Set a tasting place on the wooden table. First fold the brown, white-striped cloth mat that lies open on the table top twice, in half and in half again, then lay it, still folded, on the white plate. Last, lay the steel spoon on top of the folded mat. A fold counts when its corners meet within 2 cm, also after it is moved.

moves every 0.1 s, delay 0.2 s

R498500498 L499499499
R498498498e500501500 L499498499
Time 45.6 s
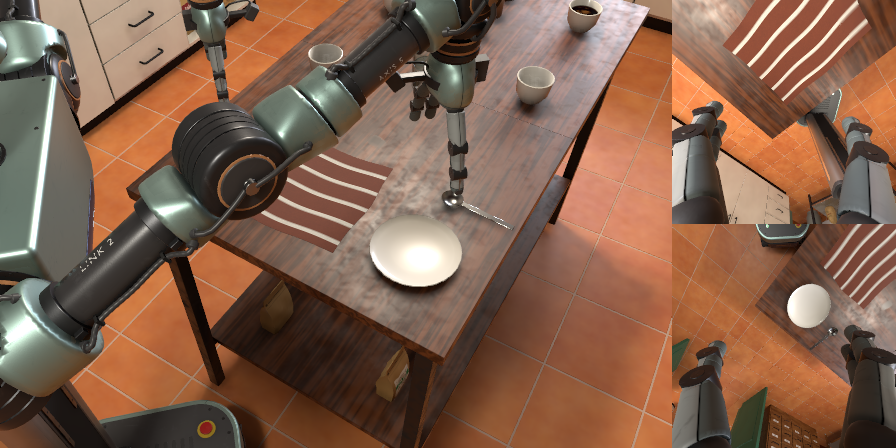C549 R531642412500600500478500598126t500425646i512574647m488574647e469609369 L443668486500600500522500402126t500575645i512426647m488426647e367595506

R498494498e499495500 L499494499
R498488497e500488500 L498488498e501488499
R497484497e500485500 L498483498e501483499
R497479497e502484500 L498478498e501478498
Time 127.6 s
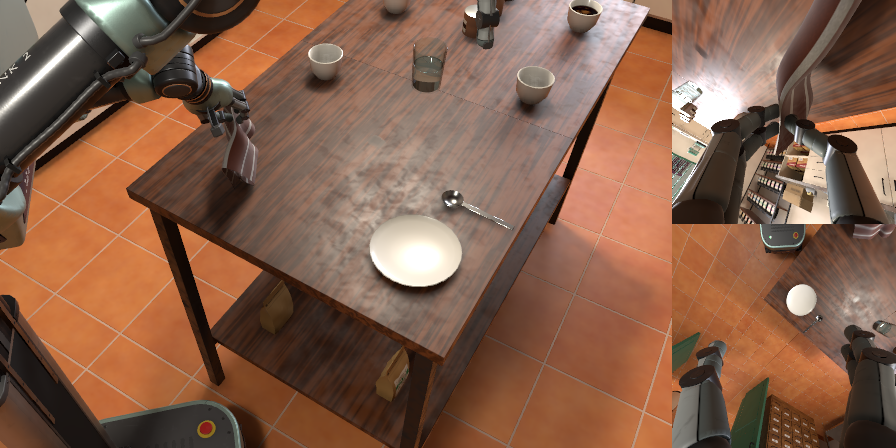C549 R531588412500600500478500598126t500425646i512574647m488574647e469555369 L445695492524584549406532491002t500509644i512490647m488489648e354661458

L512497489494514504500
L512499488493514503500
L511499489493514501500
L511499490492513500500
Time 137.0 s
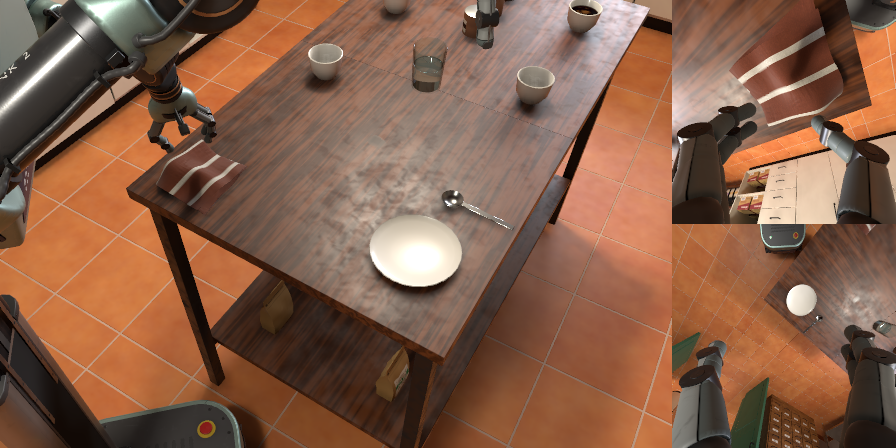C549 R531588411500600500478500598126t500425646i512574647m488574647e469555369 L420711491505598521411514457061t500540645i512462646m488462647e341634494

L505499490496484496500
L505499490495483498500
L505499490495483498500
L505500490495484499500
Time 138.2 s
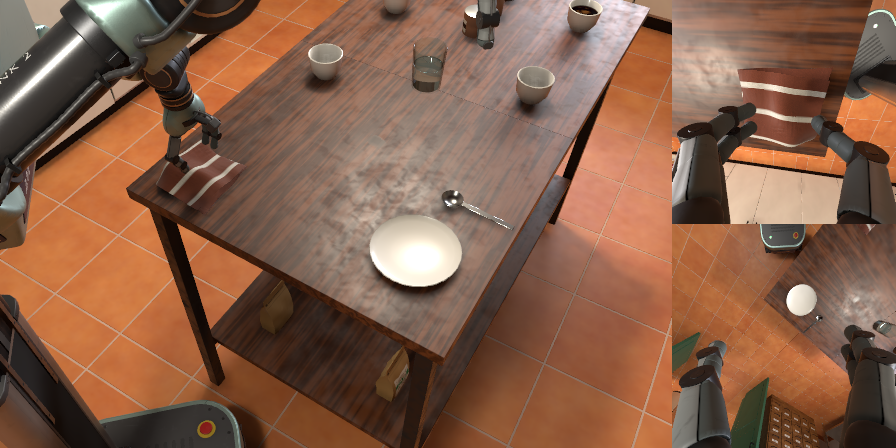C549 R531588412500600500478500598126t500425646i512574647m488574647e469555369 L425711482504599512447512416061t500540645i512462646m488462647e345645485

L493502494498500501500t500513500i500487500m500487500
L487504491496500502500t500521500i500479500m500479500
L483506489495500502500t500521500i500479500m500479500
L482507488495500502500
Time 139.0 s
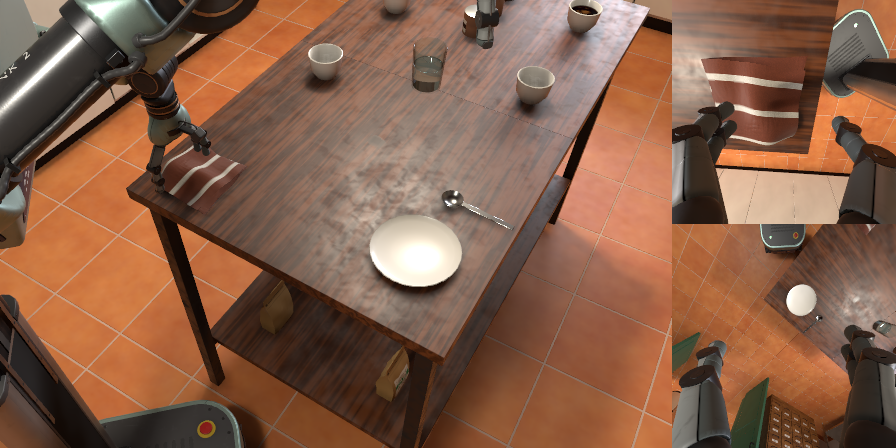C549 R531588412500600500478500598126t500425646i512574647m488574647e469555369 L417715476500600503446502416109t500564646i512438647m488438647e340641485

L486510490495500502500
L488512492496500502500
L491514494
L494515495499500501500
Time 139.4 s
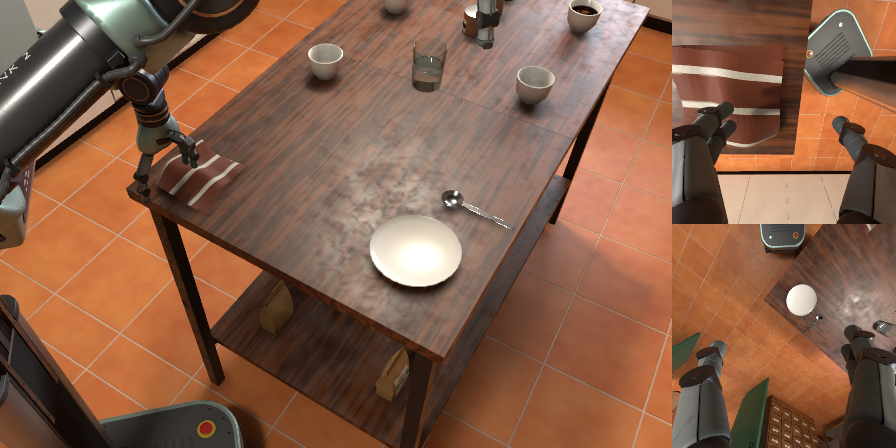C549 R531588411500600500478500598126t500425646i512574647m488574647e469555369 L411719473497600496447495416110t500564646i512437647m488437647e337639485

L497514497
L499514498
L500514499
L500512499
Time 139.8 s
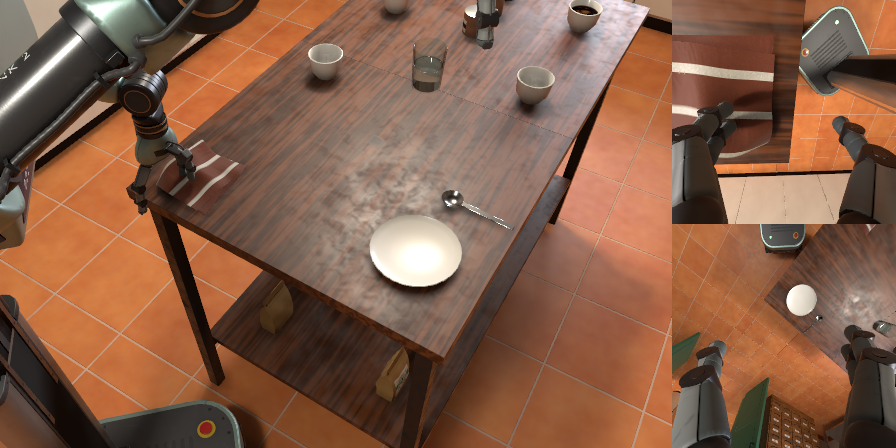C549 R531588411500600500478500598126t500425646i512574647m488574647e469555369 L409726471495600494447493416110t500564646i512437647m488437647e335642479

L499507500
L498502498m500500499
L494502491498500499500
L489501483497500498500
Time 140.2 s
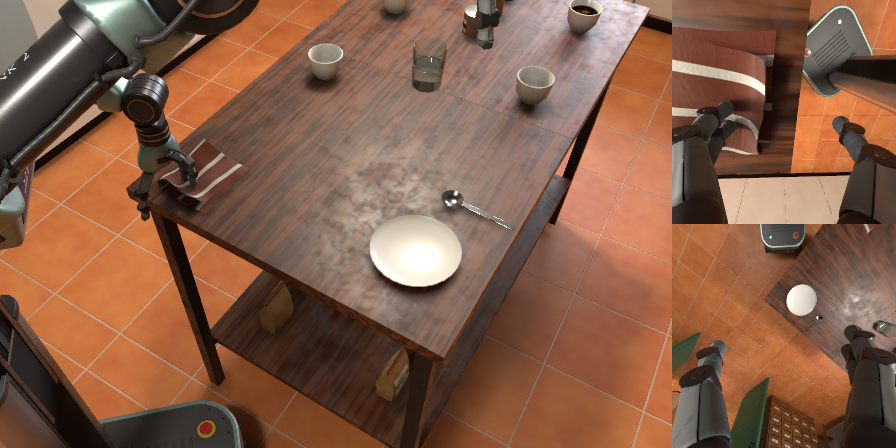C549 R531588411500600500478500598126t500425646i512574647m488574647e469555369 L409729471496600495447494416110t500564646i512437646m488437647e336645474

L483501475496500497500
L480500470496499496500i500504501m500503501
L480500471496499496500
L484500476497500497500i500505501m500505502
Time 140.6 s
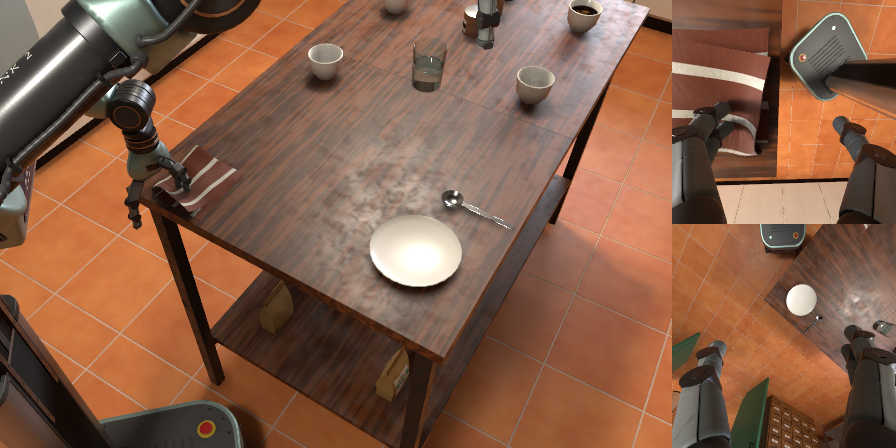C549 R531588412500600500478500598126t500425646i512574647m488574647e469555369 L405730464501600492446493416113t500564646i512434646m488434645e331643470

L490500485498500499500m500506502
Li500503501
Li500500501m500507502
Li500499500
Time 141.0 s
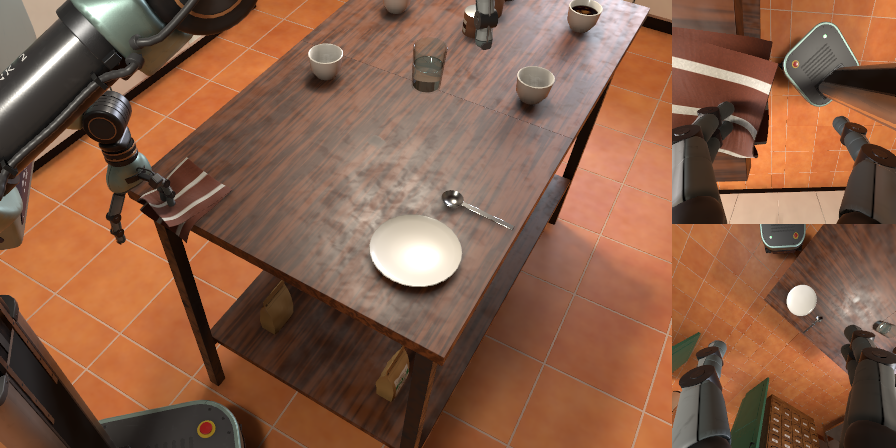C549 R531588411500600500478500598126t500425646i512574647m488574647e469555369 L400730456505599490447494416111t500564645i512438647m488434646e324640462

Lm500507502
Li500498499m500507502
Lm500507502
Li500499500
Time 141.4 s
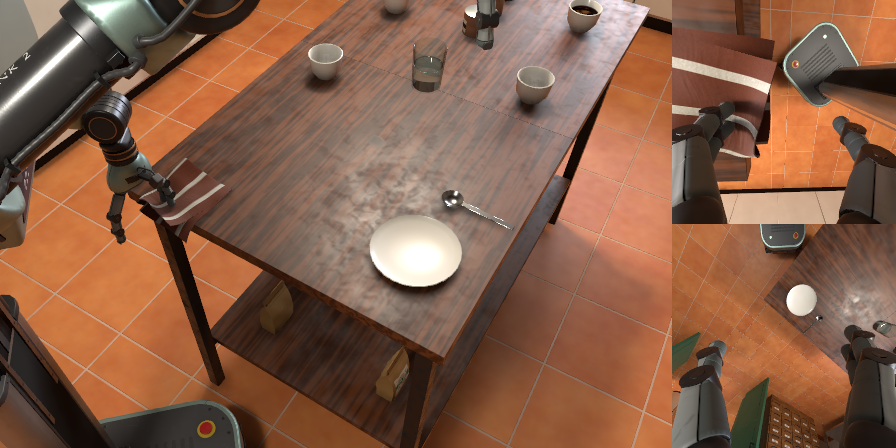C549 R531588411500600500478500598126t500425646i512574647m488574647e469555369 L400729457505599490447494416111t500564646i512438647m488435646e324640462

Lm500508502
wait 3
L498495498m500508502
L498490498
L497490499499503501500
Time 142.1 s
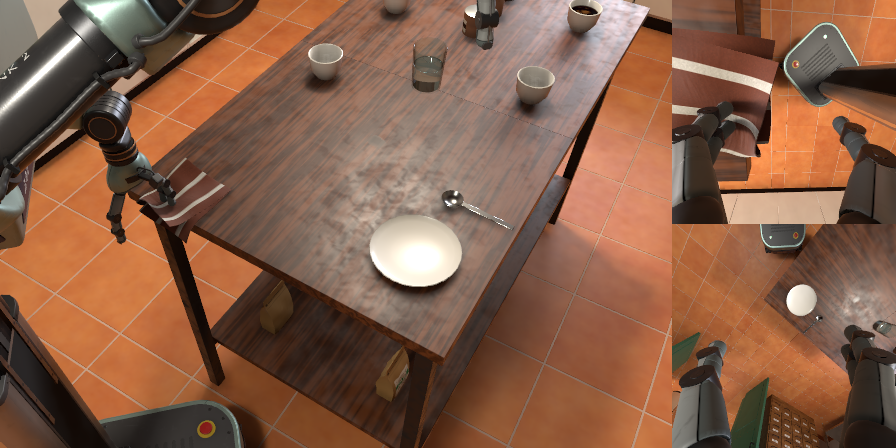C549 R531588411500600500478500598126t500425646i512574647m488574647e469555369 L400729457505599490447494416111t500564646i512437647m488436647e324640462

L497492501499506500500m500498500
L499497502502505498500m500495499
L502501502506503495500m500494499
L504505502510502493500m500496499
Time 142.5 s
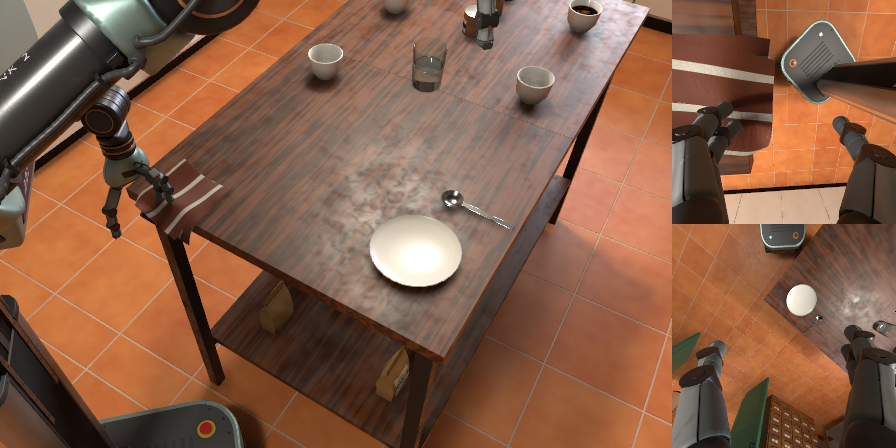C549 R531588411500600500478500598126t500425646i512574647m488574647e469555369 L399726457504599489442493419108t500564646i512437647m488442648e323638466

L505507501512501491500
L506508502513500490500m500499499
L507508503514500490500
L507508504514500491500
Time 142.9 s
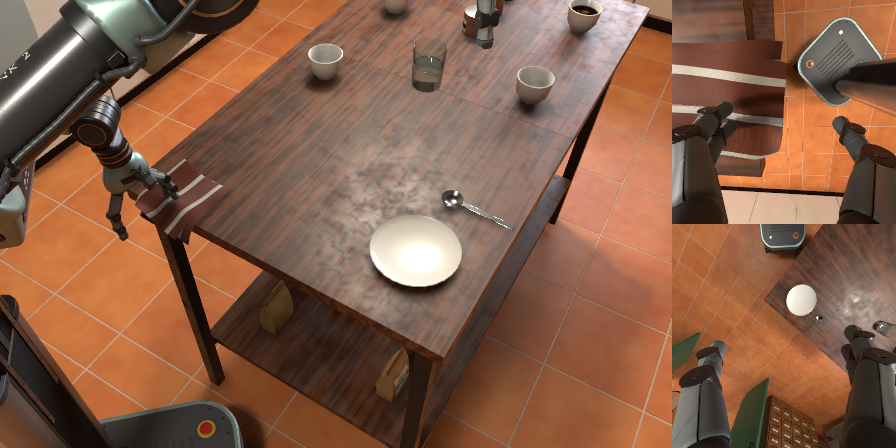C549 R531588411500600500478500598126t500425646i512574647m488574647e469555369 L401729459514599502441510420110t500564646i512437647m488437647e321638456

L507508504513500491500
L507508505512499491500
L508508506513499490500
L509507507513500490500
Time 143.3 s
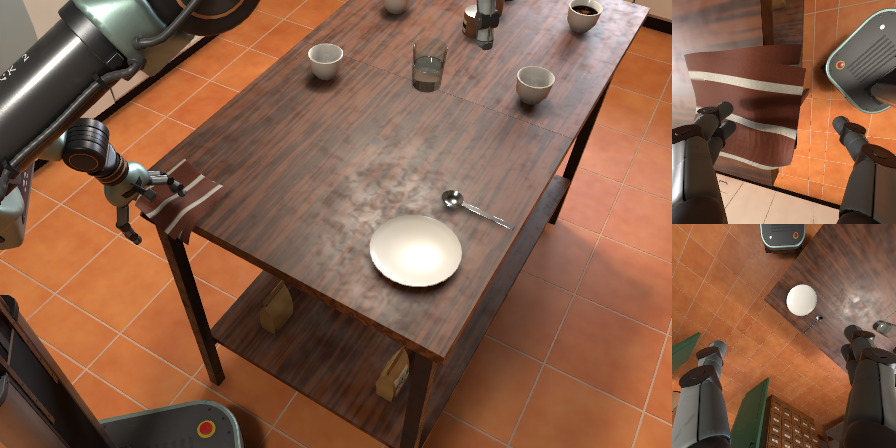C549 R531588411500600500478500598126t500425646i512574647m488574647e469555369 L405733461529593523445535425110t500564646i512437647m488437647e321639436

L510506508511500492500
L513504514507500495500
L515501519
L515499521
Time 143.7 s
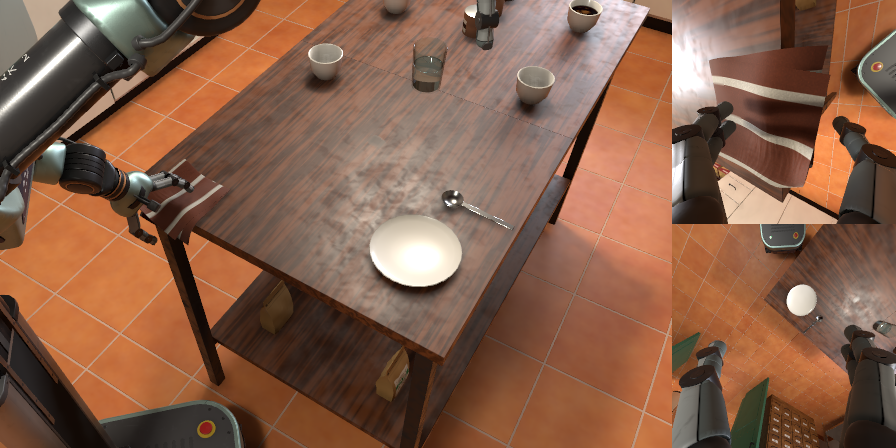C549 R531588411500600500478500598126t500425646i512574647m488574647e469555369 L410735466538585536450552431110t500564646i512437647m488437647e323641431

L512500518
L506500510
hold
hold
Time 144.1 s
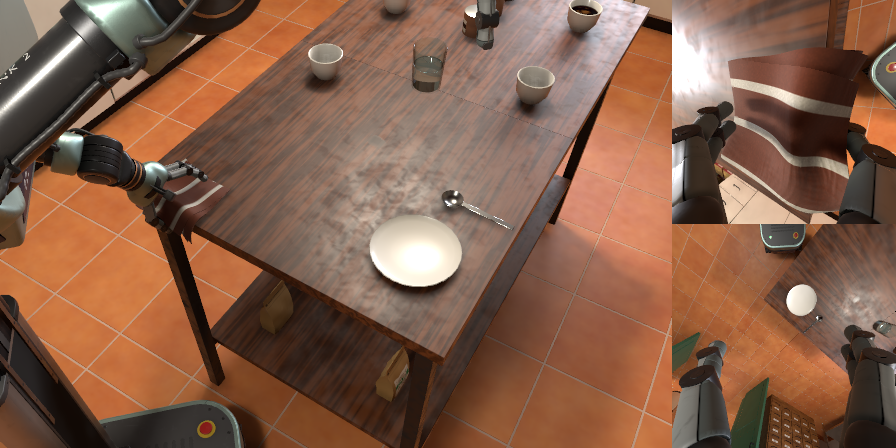C549 R531588412500600500478500598126t500425646i512574647m488574647e469555369 L416736473539585536450553431110t500564646i512437647m488437647e325644438

L499498498
hold
hold
L499498499t500496500i500504500m500504500
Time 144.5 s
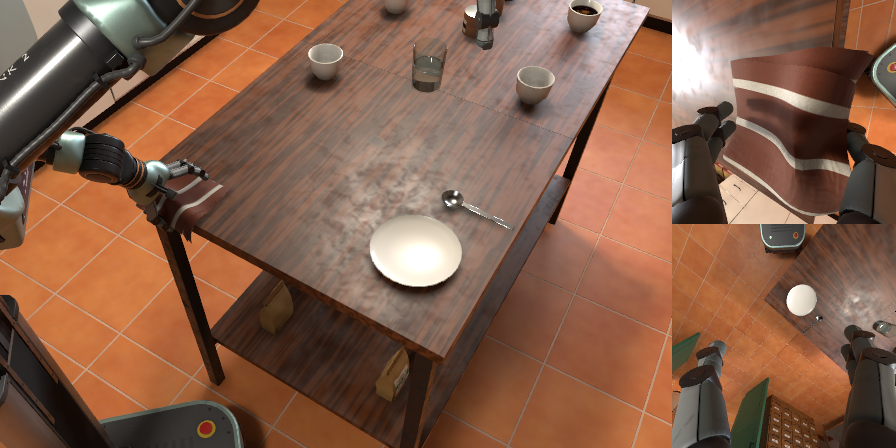C549 R531588411500600500478500598126t500425646i512574647m488574647e469555369 L416735473539585536450553431110t500564646i512437647m488437647e326645440

L498496498t500495500m500505500
L497492496t500495500i500505500m500505500
L497489496i500505500m500505500
L498487496t500498500i500505500m500505500
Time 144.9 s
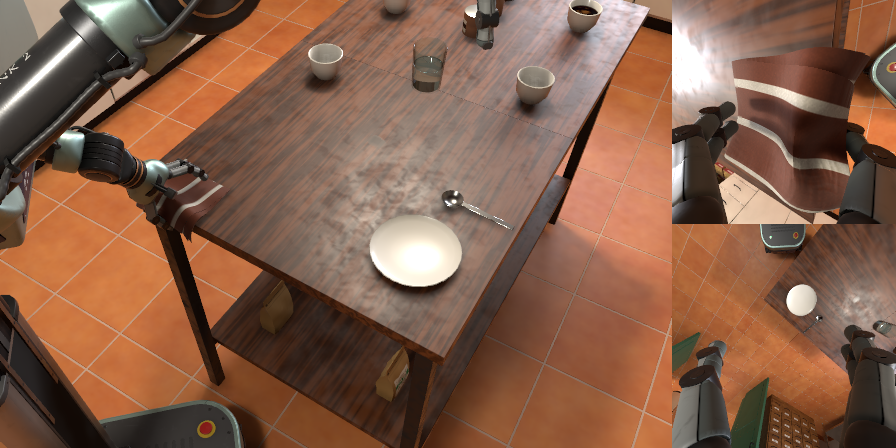C549 R531588412500600500478500598126t500425646i512574647m488574647e469555369 L415734473539585536450552431103t500561646i512440647m488441646e325644439

L499486497t500498500i500505500m500505500
L500486497t500497500i500505500m500506500
L500488497t500497500i500505500m500506500
L499491496t500497500i500505500m500506500
